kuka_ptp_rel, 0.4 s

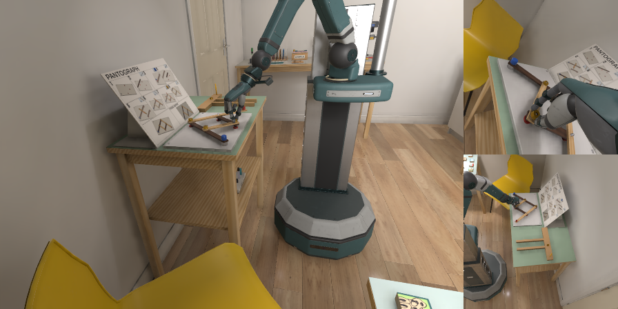R joints 54 24 124 -9 0, 376 -408 854, 4 -5 -100, 59 -81 6, 0, tips 4 37 124, 26 56 126, 7 44 71. Torso joints 556. Base. Camera 1284 -164 1174, -85 -25 -46, -25 97 -7

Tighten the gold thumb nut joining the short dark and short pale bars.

SET_thumb({thumb_x 4.0, thumb_y -1.4, thumb_z -1.0})
SET_index({index_x -1.5, index_y 1.8, index_z -0.4})
